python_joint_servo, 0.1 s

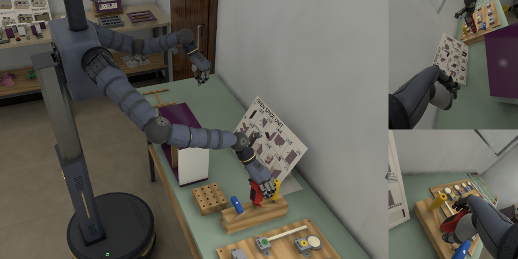R joints 35 69 -48 62 41 -53 74, 498 -711 1039, 4 -3 -100, 37 -93 4, 70, tips 15 4 124, 21 89 125, 4 89 125, -13 90 122, -28 90 108. L joints 60 -1 -53 81 53 -80 -2, 533 -142 1204, -2 0 -100, -42 91 1, 0, tips 14 -41 117, 25 -49 125, 4 -47 124, -10 -44 54, -23 -43 49. Torso joints 926. Base. Camera -183 -1413 2086, 37 69 -63, 88 -47 1
right.servo_j([0.604, 1.212, -0.834, 1.077, 0.714, -0.932, 1.292])
right.gripper.move(0.070)
right.move_thumb(0.015, 0.004, 0.124)
right.move_index(0.021, 0.089, 0.125)
right.move_middle(0.004, 0.089, 0.125)
right.move_ring(-0.013, 0.090, 0.122)
right.move_little(-0.028, 0.090, 0.108)
left.servo_j([1.052, -0.021, -0.928, 1.416, 0.918, -1.402, -0.031])
left.gripper.move(0.000)
left.move_thumb(0.014, -0.041, 0.117)
left.move_index(0.025, -0.049, 0.125)
left.move_middle(0.004, -0.047, 0.124)
left.move_ring(-0.010, -0.044, 0.054)
left.move_little(-0.023, -0.043, 0.049)
torso.move(0.926)
base.move(0.000, 0.000, 0.000)

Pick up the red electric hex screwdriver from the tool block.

right.servo_j([0.625, 1.191, -0.828, 1.059, 0.694, -0.994, 1.334])
right.move_middle(0.004, 0.090, 0.125)
right.move_ring(-0.013, 0.091, 0.122)
right.move_little(-0.028, 0.091, 0.108)
left.servo_j([1.052, -0.021, -0.928, 1.415, 0.918, -1.401, -0.031])
left.gripper.move(0.002)
left.move_thumb(0.012, -0.034, 0.119)
left.move_index(0.025, -0.050, 0.125)
left.move_middle(0.004, -0.049, 0.125)
left.move_ring(-0.010, -0.042, 0.058)
left.move_little(-0.022, -0.041, 0.053)
